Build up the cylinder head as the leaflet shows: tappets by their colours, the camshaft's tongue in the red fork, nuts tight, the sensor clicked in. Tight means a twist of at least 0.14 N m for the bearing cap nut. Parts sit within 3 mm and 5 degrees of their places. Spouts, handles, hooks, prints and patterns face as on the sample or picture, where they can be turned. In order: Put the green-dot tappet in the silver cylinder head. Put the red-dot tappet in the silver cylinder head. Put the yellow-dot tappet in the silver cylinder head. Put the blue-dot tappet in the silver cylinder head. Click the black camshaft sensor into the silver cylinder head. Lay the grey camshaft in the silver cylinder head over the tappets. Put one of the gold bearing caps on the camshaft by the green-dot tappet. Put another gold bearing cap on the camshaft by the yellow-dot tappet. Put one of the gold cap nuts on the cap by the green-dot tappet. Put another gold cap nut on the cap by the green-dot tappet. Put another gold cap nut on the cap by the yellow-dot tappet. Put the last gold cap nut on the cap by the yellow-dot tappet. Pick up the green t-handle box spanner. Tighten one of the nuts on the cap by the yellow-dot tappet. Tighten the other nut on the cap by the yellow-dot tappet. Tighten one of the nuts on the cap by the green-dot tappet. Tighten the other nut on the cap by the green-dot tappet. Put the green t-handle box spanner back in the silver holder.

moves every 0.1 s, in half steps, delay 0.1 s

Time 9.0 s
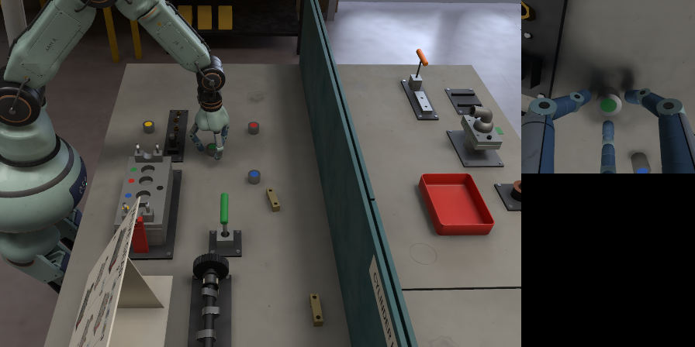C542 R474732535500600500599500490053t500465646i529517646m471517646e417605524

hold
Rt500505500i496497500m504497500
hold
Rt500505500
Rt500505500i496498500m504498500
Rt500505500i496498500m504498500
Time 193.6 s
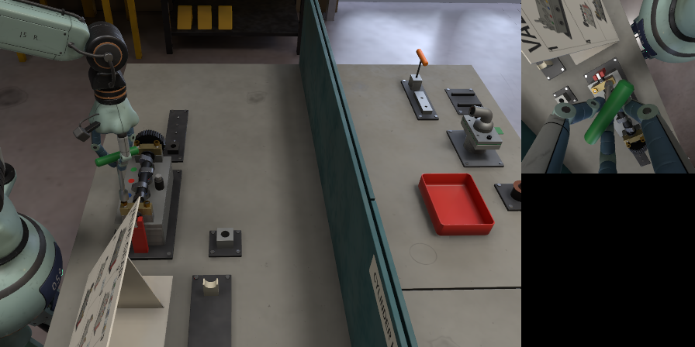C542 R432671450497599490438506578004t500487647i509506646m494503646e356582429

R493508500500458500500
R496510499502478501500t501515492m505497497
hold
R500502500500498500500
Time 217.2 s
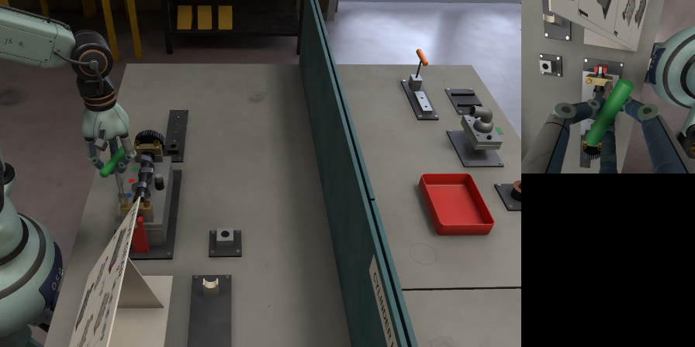C542 R430675450504600491406507534004t500488646i509506646m494504646e351583427

hold
R500506500
R500512500499508502500
R502510501499546502500
R502508501500588500500
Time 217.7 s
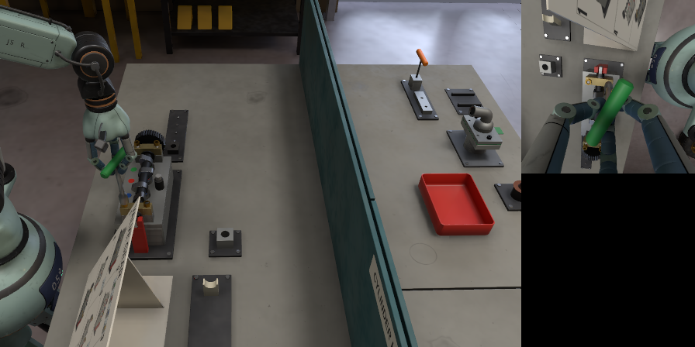C542 R430676451503600491407506537004t500488646i509506646m494504645e352583427

R503508500500608500500
R504510498500612500500
R504510498500612500500
R501508498499614502500
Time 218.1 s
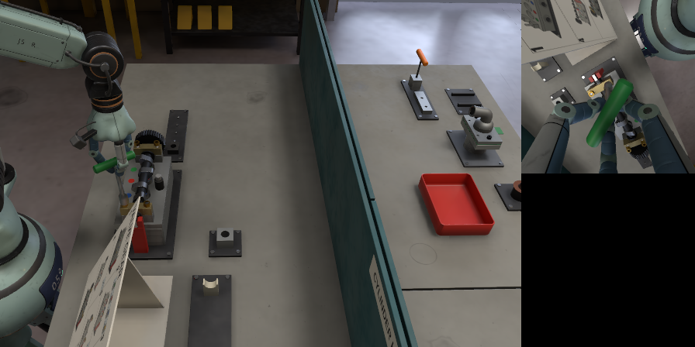C542 R430676451497600491455507589004t500488646i509506646m495504645e356582429

R500510497500614503500
R500510497500612500500
R500508497500614500500
R500508497500614500500
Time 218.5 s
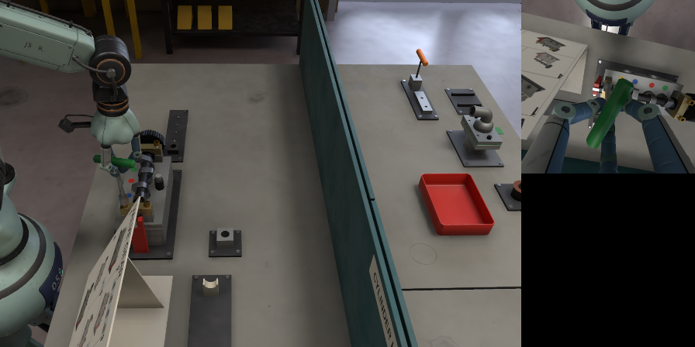C542 R431676450491600496537507593004t500489646i509506646m494504645e359582431

R500510497500612500500
R500510497500608500500
R498508499500582500500
R498508499500554500500
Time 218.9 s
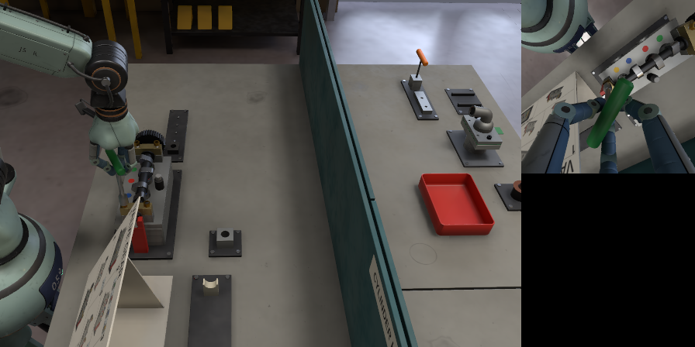C542 R431676450492600504593506535004t500489646i509506646m495504645e357582432

R498510499500540500500
R498510499502538501500
R497508500502538501500
R498508499500544500500
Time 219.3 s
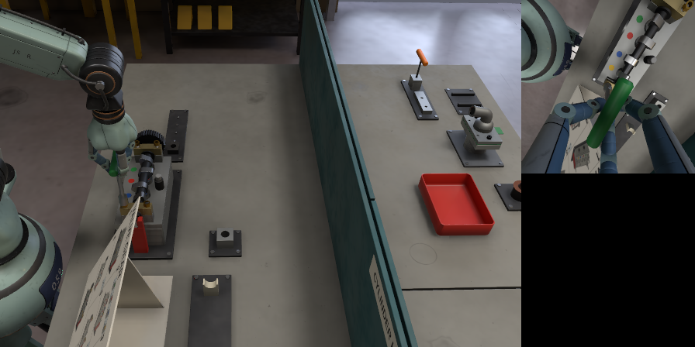C542 R431676450494600507600506501004t500489646i509506646m495504645e355582432

R498510499500570500500
R497510500500596500500
R494508501499610502500
R494508501499612502500
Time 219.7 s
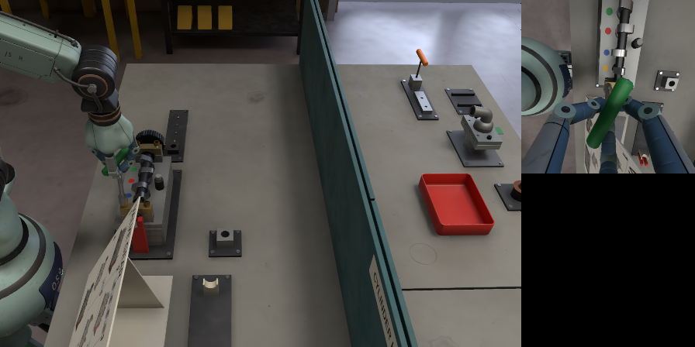C542 R431676449498599510588506452004t500489646i509506646m495504645e352582432

R497508500500612500500
R497502500500612500500
R496500502500612500500
R498496503498602499500
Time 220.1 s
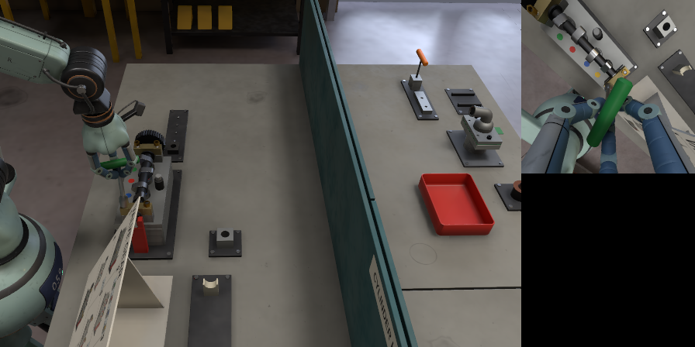C542 R430677449505600508522507403004t500489646i509506646m494505645e347583430

R499488502500564500500
R500482500500514500500
R501486498500456500500
R501494498500410500500
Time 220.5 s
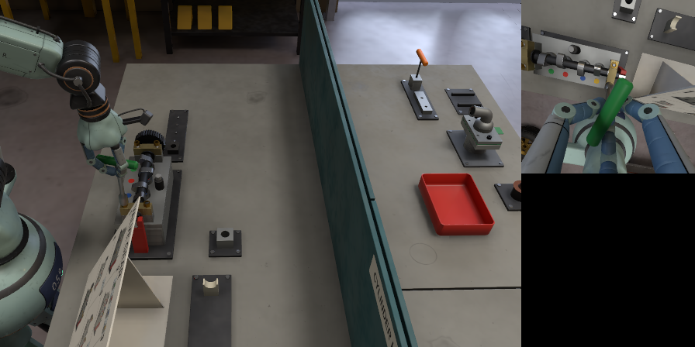C542 R430675450508600504476506403004t500488646i509506646m494505646e345584429

R501500498500390500500
R504502498502388501500t501513493i490487492m504496498
R506500499502386501500
R504500501500386500500
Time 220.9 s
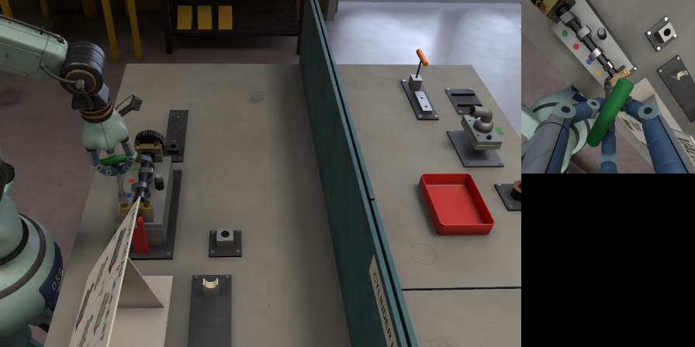C542 R430675449503600509549507413004t500488646i509506646m494505646e348583431

R502500501500384500500
R503498502500386500500
R503500502500386500500
R503500502500396500500
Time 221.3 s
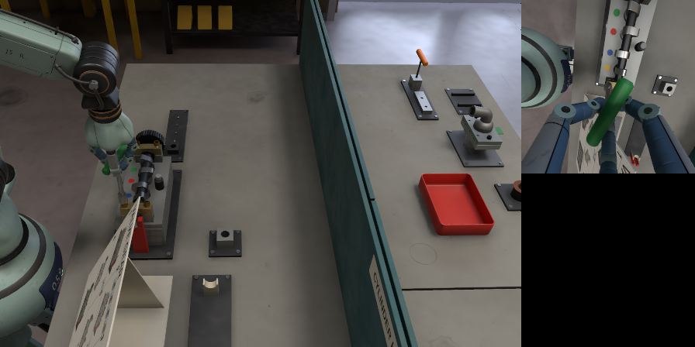C542 R430675450495600508598507481004t500488646i509506646m494504646e354582432

R499500502500434500500
R499500502500476500500
hold
hold
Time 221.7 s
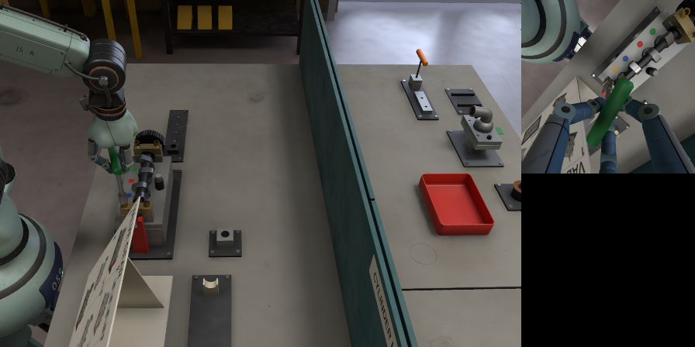C542 R431675450492600505595506531004t500488646i509506646m494504646e356582432

R502506497503502502500
R503512492506504502500
R502512494504508501500
R500508497500512500500
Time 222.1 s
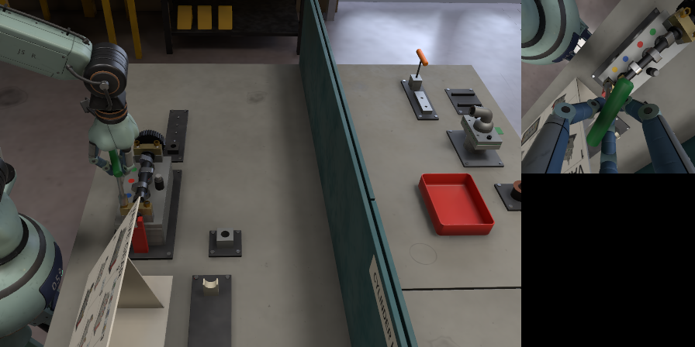C542 R431676449491599507595507530004t500488646i509506646m494504646e357582432

hold
R500500500500504500500
hold
hold
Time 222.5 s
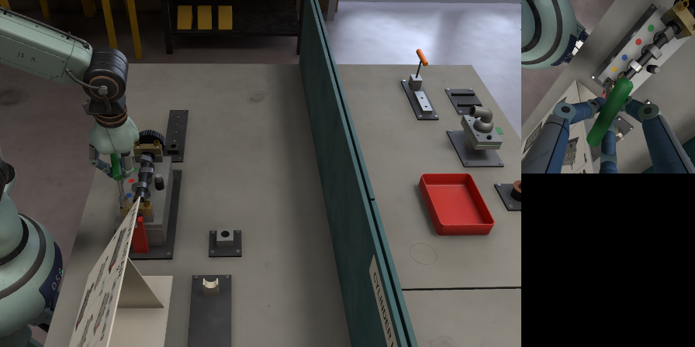C542 R431677449491599508597507524004t500488646i509506646m494504646e357582433

hold
R500502500500522500500t501520489i481482485m513492492
R500504500500544500500t501525484i475479478m520488486
R498504499500554500500t501526483i474479477m519488485
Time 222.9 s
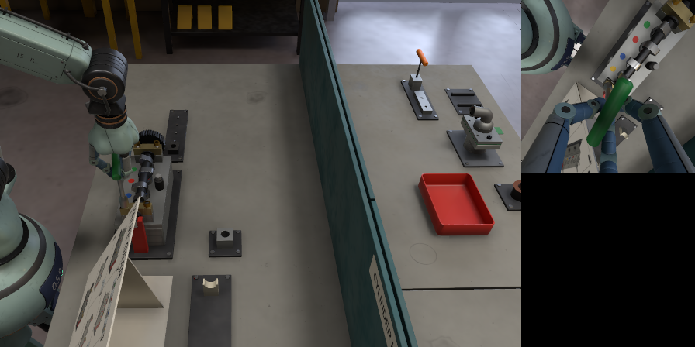C542 R431678449492599509599507513003t500489646i509506646m495504646e357582433

R498502499500554500500t501526483m518488486
R498502499500554500500t501525484i475479478
R498502499500554500500t502525484i476479479m517488487
R499502502500554500500t502525484
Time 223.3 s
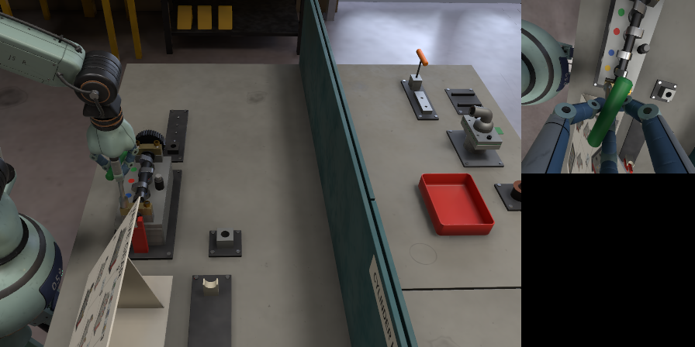C542 R431678449496599511596507472002t500489646i509506646m496504645e354582433

R499502502498552499500t502525484i475479478m516488487
R500500500498540499500t502525484
R500500500501526498500t502525484i475480478m515487488
R500500500500500500500t502525484
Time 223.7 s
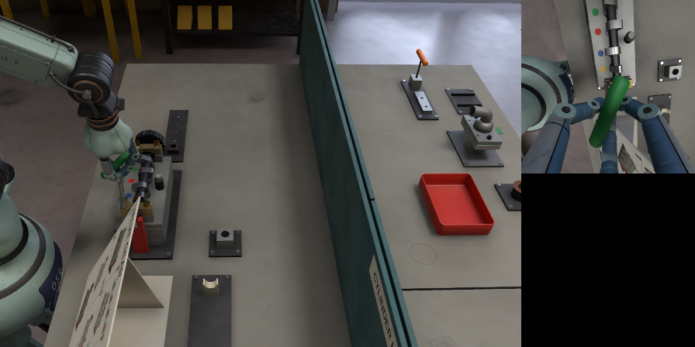C542 R430678449500599512582507443003t500489646i509505646m497505645e352583432

Rt502525484i474480477m513485489
Rt502525484i475480478m512485489
Rt502525484
Rt502525483i474480477
Rt502525483
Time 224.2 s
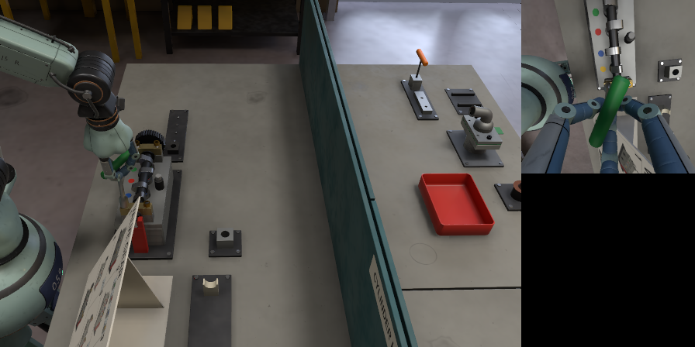C542 R430678449499599512583507445003t500489646i509505646m498505645e351583432

R502498501500490500500t502523486i479482483m507487493
R502498501500474500500t502520488i482484486m504489495
R503496500500470500500t502518490i484485488m502490497
R501490498498478499500t502517491i486485489m502492497
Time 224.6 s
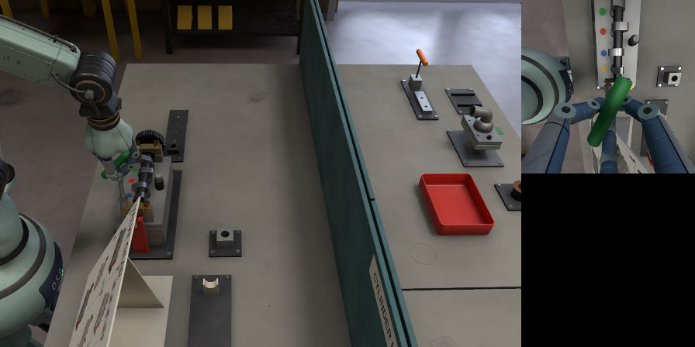C542 R431678449498599512589507455003t500489646i509506646m496505645e352582432

R500482500498486499500t502516491i487486490
R499474504500488500500t501516491i488486490m503493497
R501472508502482501500t501515492i489487491m503494497
R501474516502468501500t501515492
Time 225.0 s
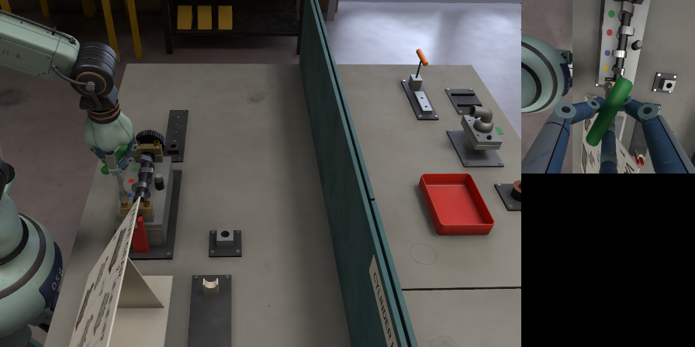C542 R431673449497599511594507466004t500488646i509506646m495504646e352582432

R501478526500448500500t501515493i489487492
R501482533500432500500t501514493m503494498
R501484538502420501500t501514493
R501486543502412501500t501514493i489488492
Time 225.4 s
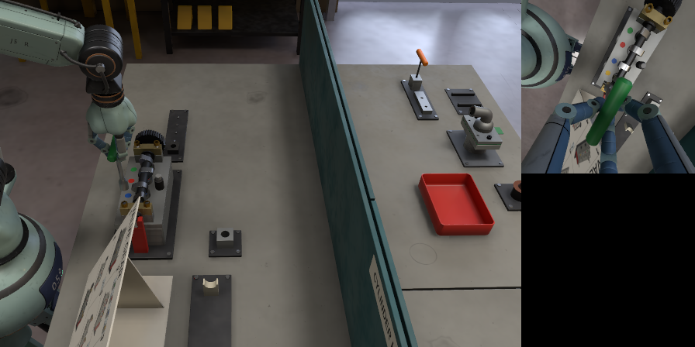C542 R431669455492599509599507508004t500488647i509506646m495504646e354582431

R500488547502406501500t501514492m503495497
R500490547500406503500
R500492547500406503500
R500496547503406502500
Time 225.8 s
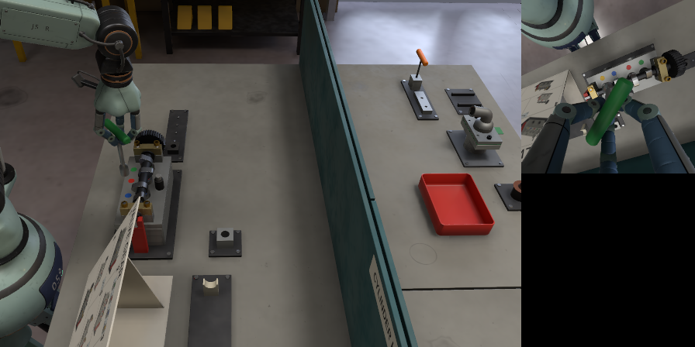C542 R430666465487599501570508571004t500488647i509506646m494504646e361582430

R497496548502404501500
R497496548502406501500
R495498546502406501500
R495500546502406501500
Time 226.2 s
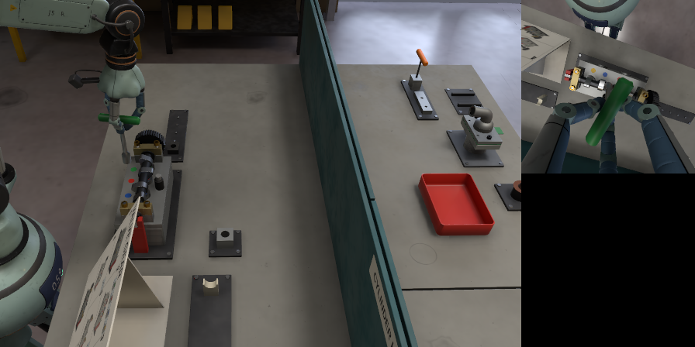C542 R430666475488599493505508600004t500488647i509506646m494504646e368582432

R495500546502406501500
R494500545502408501500
R495502544502408501500
R495504544502406501500
